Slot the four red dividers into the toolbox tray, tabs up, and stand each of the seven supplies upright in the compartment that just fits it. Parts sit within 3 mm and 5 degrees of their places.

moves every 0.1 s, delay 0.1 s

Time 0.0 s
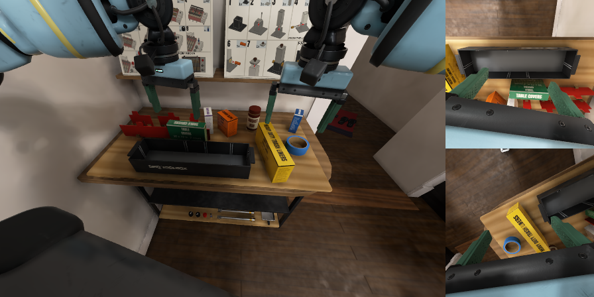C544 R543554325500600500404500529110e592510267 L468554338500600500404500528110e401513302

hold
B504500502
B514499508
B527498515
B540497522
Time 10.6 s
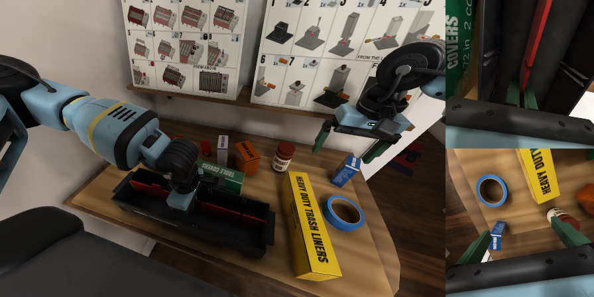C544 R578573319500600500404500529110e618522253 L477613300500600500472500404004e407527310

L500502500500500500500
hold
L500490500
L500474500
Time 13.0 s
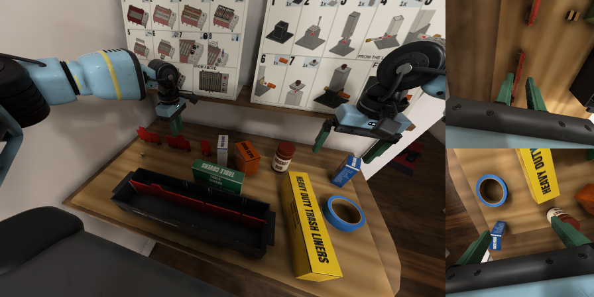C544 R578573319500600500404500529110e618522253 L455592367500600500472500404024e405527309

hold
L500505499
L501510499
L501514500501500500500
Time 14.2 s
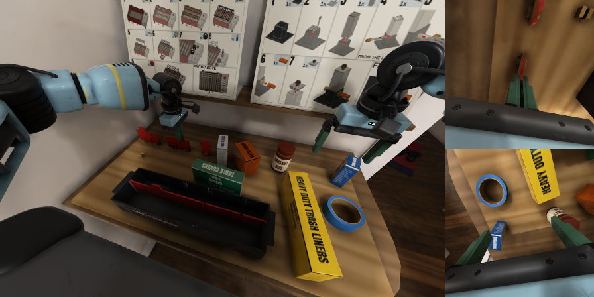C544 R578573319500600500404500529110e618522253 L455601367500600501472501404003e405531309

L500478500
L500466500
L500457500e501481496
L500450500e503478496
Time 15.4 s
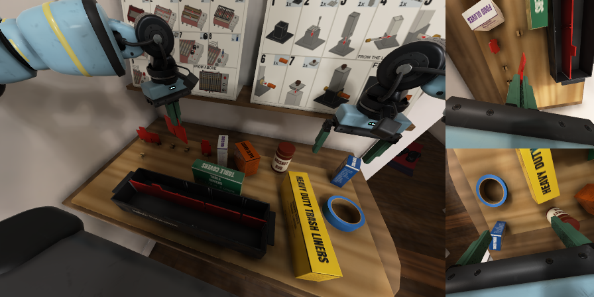C544 R578573319500600500404500529110e618522253 L465566342500600501428501431003e399516302

L522497445499532500500
L522497444499533500500
L522497444499533500500
L522497444499533500500e513490502
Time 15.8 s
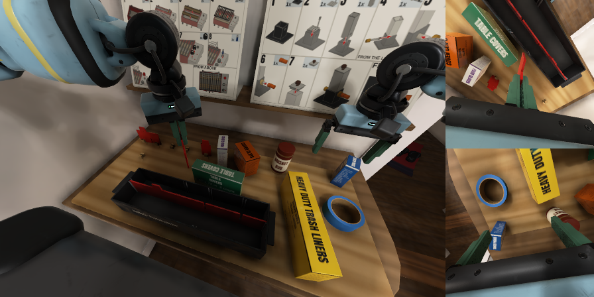C544 R578573319500600500404500529110e618522253 L475565318500600501404500473003e399513301

L521498445498532500500
L520504450499529500500
L517512458499525500500
L511524472499516499500
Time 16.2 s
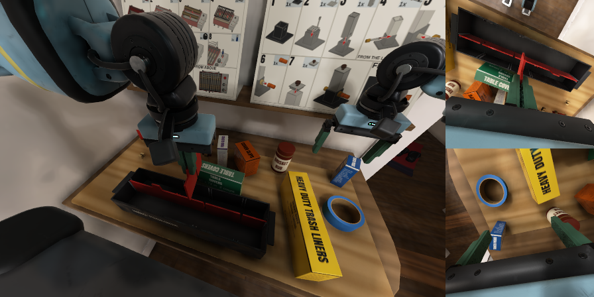C544 R578573319500600500404500529110e618522253 L484565296499600501402499517003e406509303

L505534486499508499500e511511508
L502533496e506512507
L501525499e504509505
L500514500e502507503
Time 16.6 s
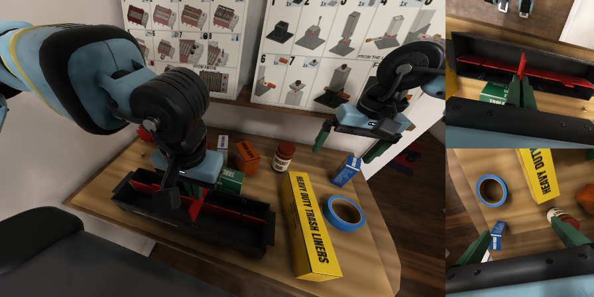C544 R578573319500600500404500529110e618522253 L486578290500600500404500528003e411513306

L500504500500500500500e501502501
L500500500
hold
hold
L500502500
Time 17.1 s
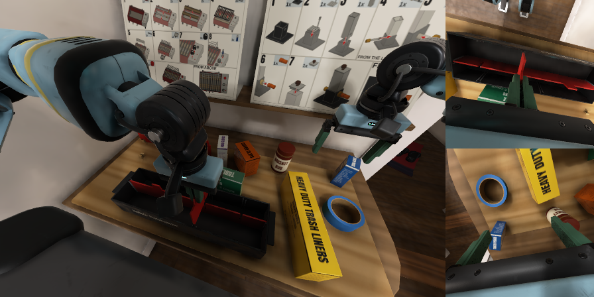C544 R578573319500600500404500529110e618522253 L486581290500600500404500529003e411514307

L499504501500499500500
L499505501
L500507500
L500509500
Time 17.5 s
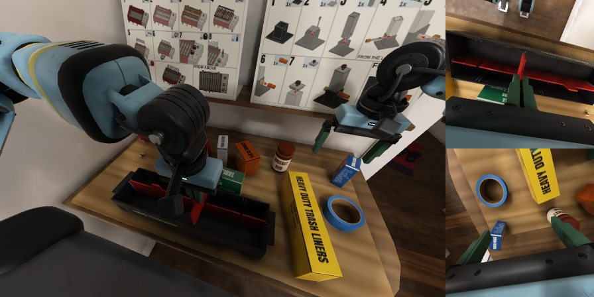C544 R578573319500600500404500529110e618522253 L486582291500600500404500528003e411515307

L500512500
L500518500
L500524500
L500527500e505512505
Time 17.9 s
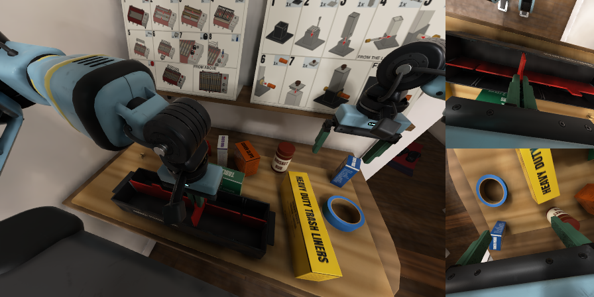C544 R578573319500600500404500529110e618522253 L486588291500600500404500528003e412518309

L500527500e505512505
L500521500e504511504
L500514500e502508503
L500507500e502503501
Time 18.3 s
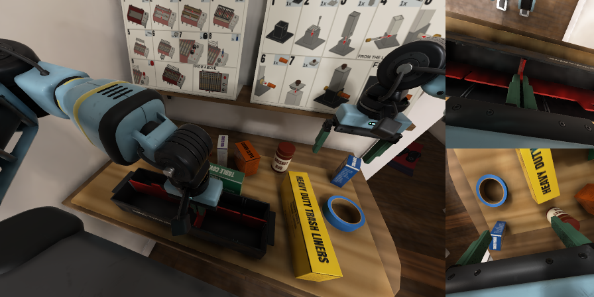C544 R578573319500600500404500529110e618522253 L486598291500600500404500528003e414523311

hold
hold
hold
L500503500500500500513
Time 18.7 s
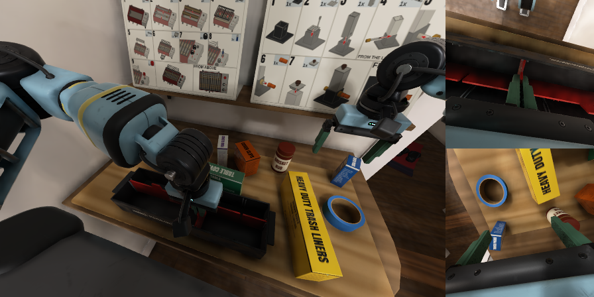C544 R578573319500600500404500529110e618522253 L486600291500600500404500528003e414524311

hold
hold
hold
L500496500
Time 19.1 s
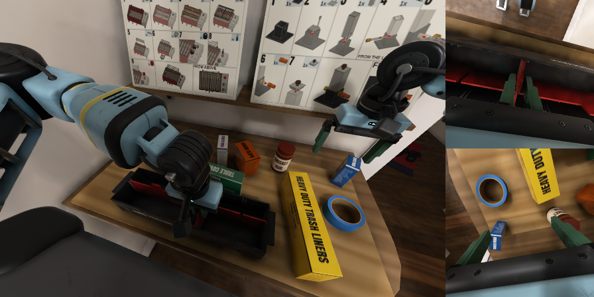C544 R578573319500600500404500529110e618522253 L486600290500600500404500528016e414524311

L500483500
L500469502500499500500
L499466509500494500500
L499471519500488500508
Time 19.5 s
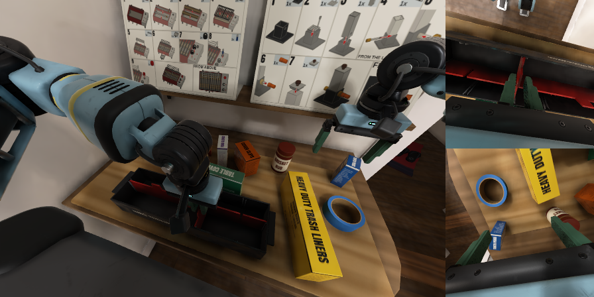C544 R578573319500600500404500529110e618522253 L486593291500600500404500527016e413521310

L499483533499479500500e491492494
L499494543499472500500
L498499548500468500500
L497501549500468501500
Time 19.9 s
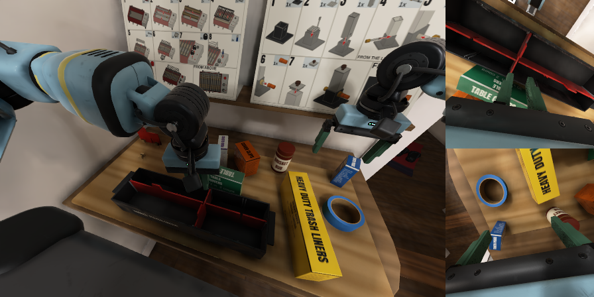C544 R578573319500600500404500529110e618522253 L485585304500600500400500498024e409518308

L498500550501468500500e502501501
L499500550501468500500e506500502
L499500549501468500500e508501503
L498500549501468500500e510502504
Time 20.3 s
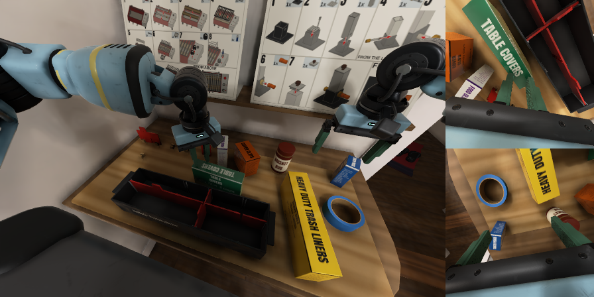C544 R578573319500600500404500529110e618522253 L484585325500600500413500451024e409519308

L498500550501468500500e513503505
L498501548501469500500e516504506
L499503545501470500500e517505506
L499506541501473499500e516507506
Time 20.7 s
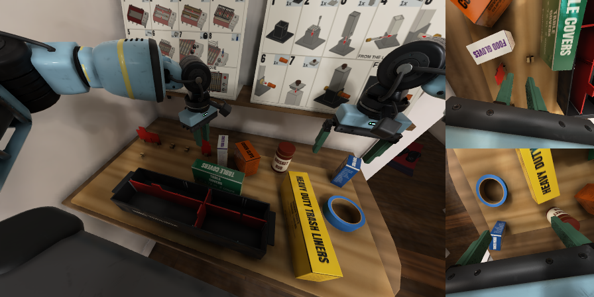C544 R578573319500600500404500529110e618522253 L483585346500600500445500416024e415520310

L499514527500482499500e512508505
L500519514500491500500
L501514505
hold
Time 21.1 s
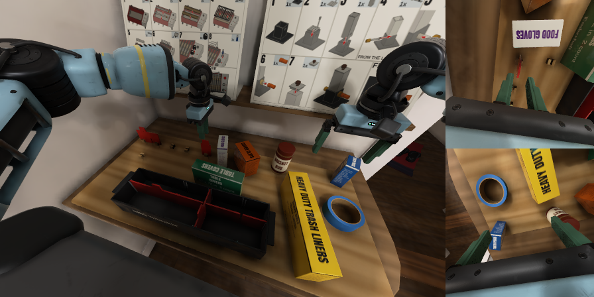C544 R578573319500600500404500529110e618522253 L482590359501600500471500404024e420524313

hold
hold
L500505499501500500500
L500511498
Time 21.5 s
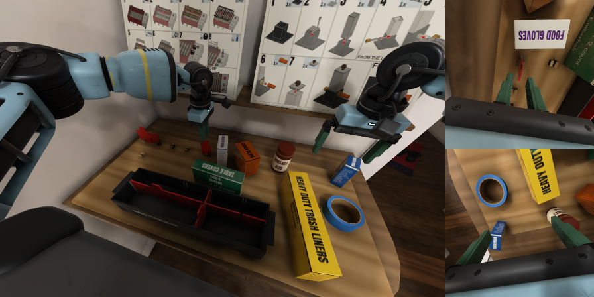C544 R578573319500600500404500529110e618522253 L482591359501600500471500404024e421525313

L500515498
L500516499
L500515500
L500513500500499500476
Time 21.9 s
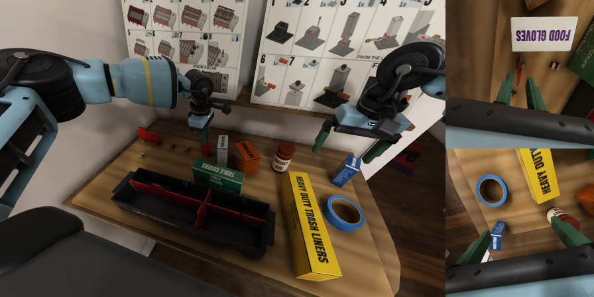C544 R578573319500600500404500529110e618522253 L482597359500600501471501404024e420527314

L500508500
hold
hold
L500498500
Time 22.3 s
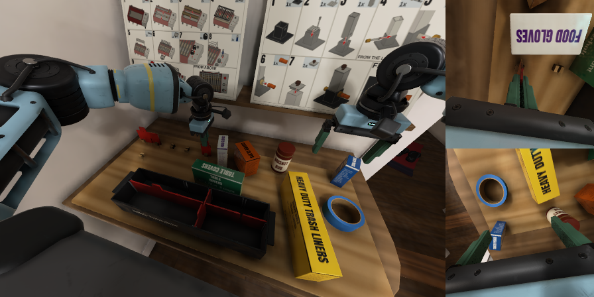C544 R578573319500600500404500529110e618522253 L482601359500600501472501404003e421529314

L500489500
L500477500
L500464500
L500455500
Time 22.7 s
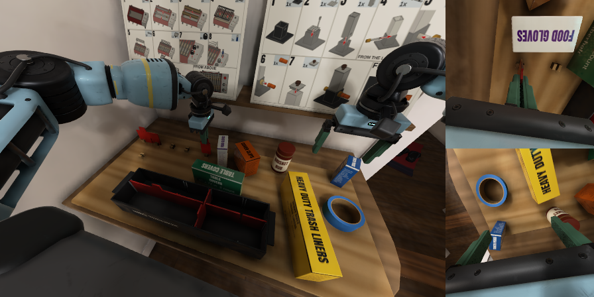C544 R578573319500600500404500529110e618522253 L482596359501600501472501404003e420527313

L500450500500501500500e502476494
L500451498500503500500
L497462488500511500500
L494475478500520501500
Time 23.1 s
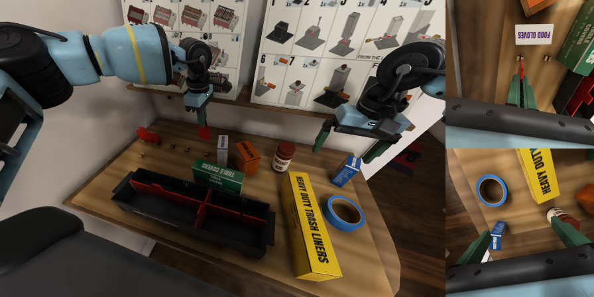C544 R578573319500600500404500529110e618522253 L482575358501600501470502405003e420517311

L491487470500527501500
L490494466499531500500
L489498464499532500500
L490500464499533500500e477499491
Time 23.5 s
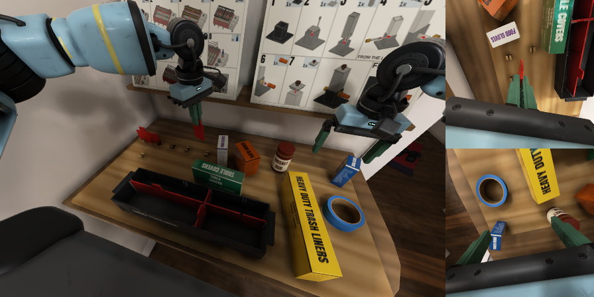C544 R578573319499600500404500529110e618522253 L479568346501600501437501423003e411515307

L490500463499534500500
L490500463499533501500
L490501463499533501500
L490501463499533500500
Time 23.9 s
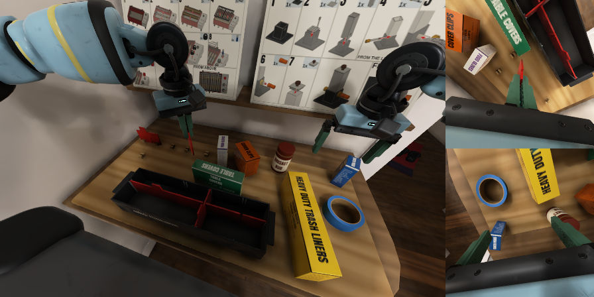C544 R578573319499600500404500529110e618522253 L475568330500600501407501462003e402515303

L490503464499532500500e483504492
L490507466499530500500e485505493
L492515472500526500500e488507495
L494521479500519500500
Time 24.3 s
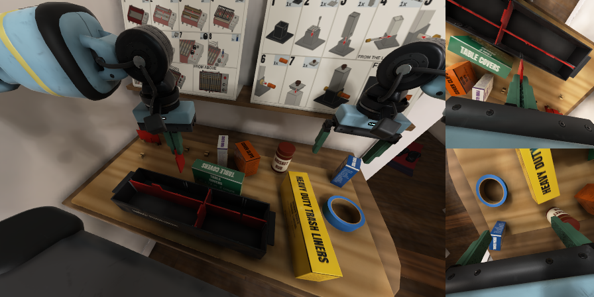C544 R578573319499600500404500529110e618522253 L471569315500600500401500510003e394517300

L497525488499511500500
L499523496
L500514500
hold
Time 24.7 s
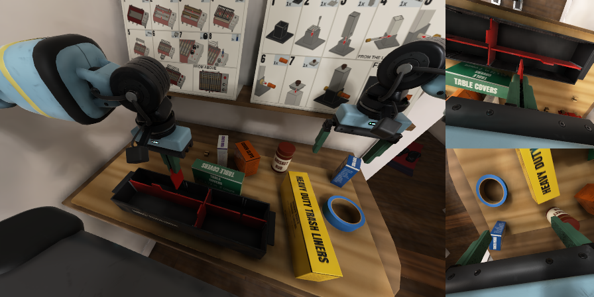C544 R578573319500600500404500529110e618522253 L469579309500600499404501529003e392522300

hold
L500500500
hold
L501501500
L501503500501499501500
L501505500
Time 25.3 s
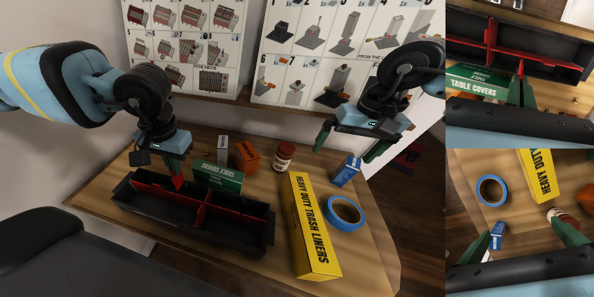C544 R578573319500600500404500529110e618522253 L469580309500600499404501528003e392522300

L500507500
L500510499
L500512499
L500518500
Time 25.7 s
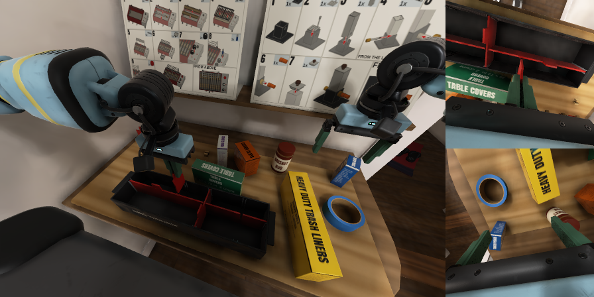C544 R578573319500600500404500529110e618522253 L469583309500600500404500527003e393524301

L500524500e501509503
L500527500e500509503
L500526500e501508503
L500521500
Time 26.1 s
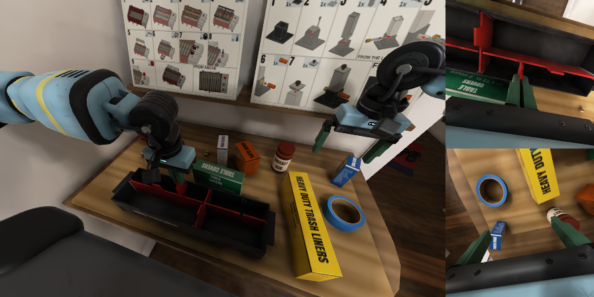C544 R578573319500600500404500529110e618522253 L469593309500600500404500527003e393527302

L500514500
L500507500
hold
hold
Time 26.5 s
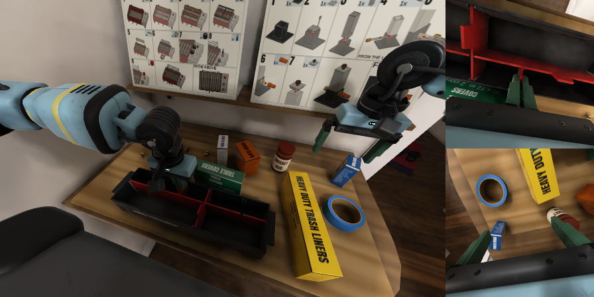C544 R578573319500600500404500529110e618522253 L469599309499600500404499527003e394530303

L500502500500500500513
hold
hold
hold
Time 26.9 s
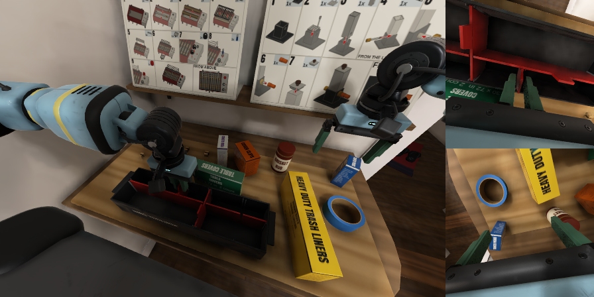C544 R578573319500600500404500529110e618522253 L469600309499600500404499527016e394530303

L500497500
L500484500
L498471502500499500500
L488471515500491500500
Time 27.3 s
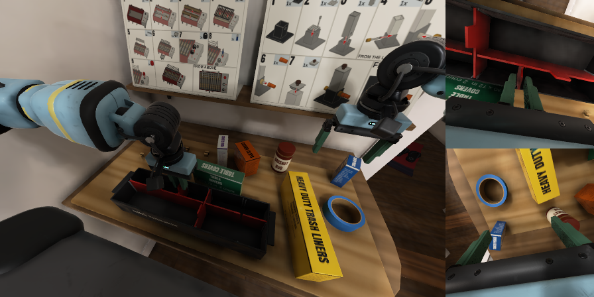C544 R578573319500600500404500529110e618522253 L469595309499600500404499527016e393529303

L477481529500482500508
L469491539500476500500e480502486
L464498545500472500500e480504486
L462500548500470500500e485505489
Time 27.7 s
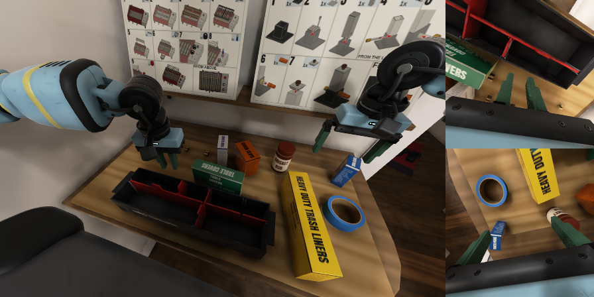C544 R578573319500600500404500529110e618522253 L459588322500600500400500500024e387527298

L461500548500470500500e489506492
L462500547500471500500e493505495
L462500548501470501500e498503499
L462500548501470501500e502501502
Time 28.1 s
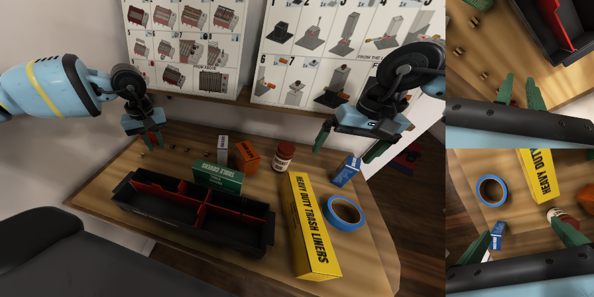C544 R578573319500600500404500529110e618522253 L441588342501600499410500456024e381530294

L463500547501471500500e506501506
L463500547501471500500e509501508
L463500547501471500500e514500512
L464501546500472501500
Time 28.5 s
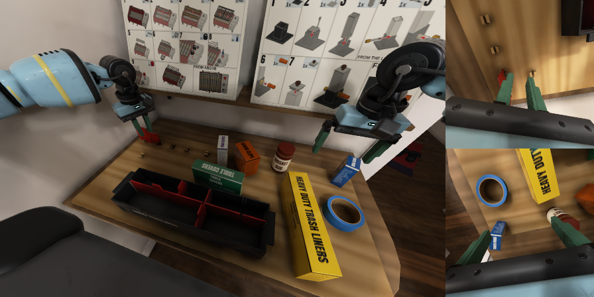C544 R578573319500600500404500529110e618522253 L425588362501600500438500421024e383531296

L468502542501474501500
L476508532501480500500
L484512522501487500500
L492509512
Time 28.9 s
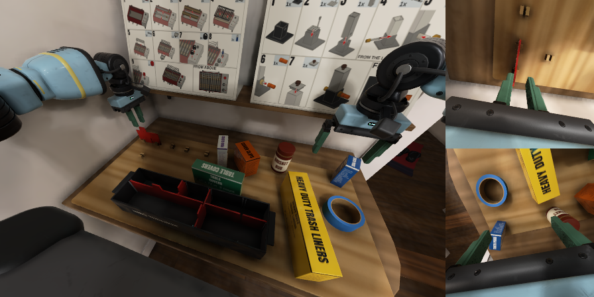C544 R578573319500600500404500529110e618522253 L411590378501600500468500405024e391532302

L498503504501498501500
hold
L501500500
hold
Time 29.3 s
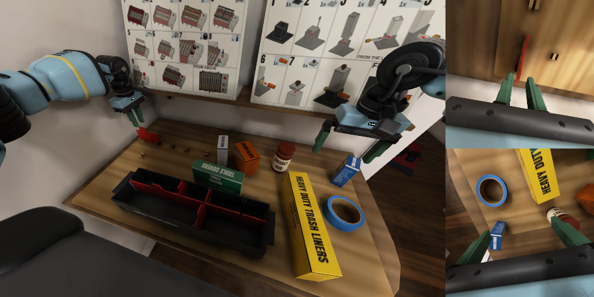C544 R578573319500600500404500529110e618522253 L410591380500600501472501404024e394533304

hold
L501501500
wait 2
L501500501
hold
L500500500
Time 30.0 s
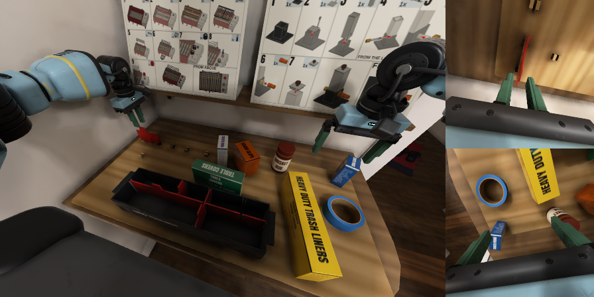C544 R578573319500600500404500529110e618522253 L411592380500600501472501404024e394533304

L499503500
L499508499
L500513499
L500515500
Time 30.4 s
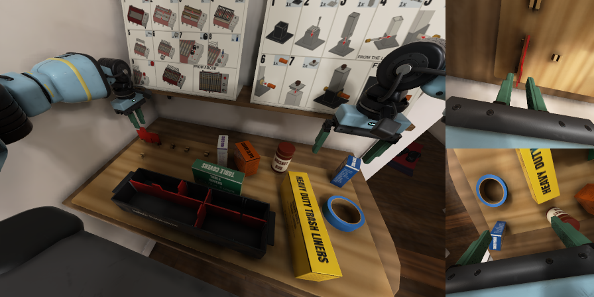C544 R578573319500600500404500529110e618522253 L411594380500600501472501404024e394534304

L500515500
L500514500
L500510500500501500476
L500505500
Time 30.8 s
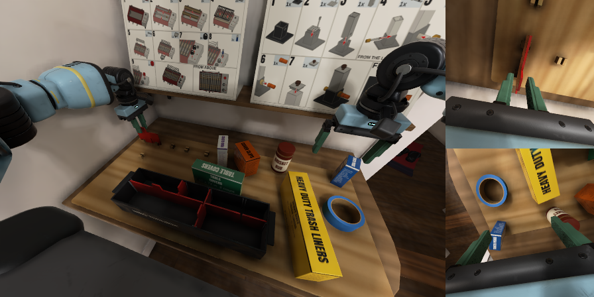C544 R578573319500600500404500529110e618522253 L411600380500600501472501404024e394537304

hold
hold
hold
hold
L500494500
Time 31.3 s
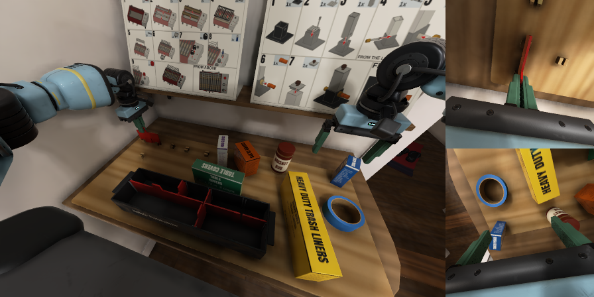C544 R578573319500600500404500529110e618522253 L411601380500600501471501404003e394537304

L500484500
L500471500
L500460500
L500452500
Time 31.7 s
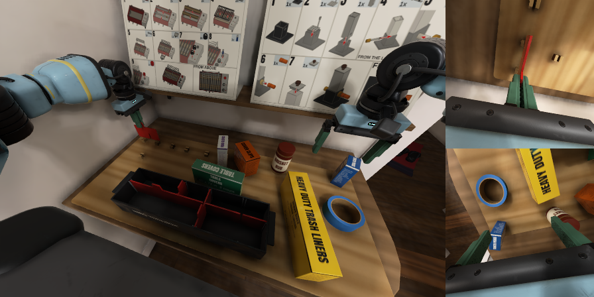C544 R578573319500600500404500529110e618522253 L411592380500600501471501404003e393535304

L501449500499499500500e508478499
L506455495499497500500e505478497
L516466484499493500500
L527478473500488500500
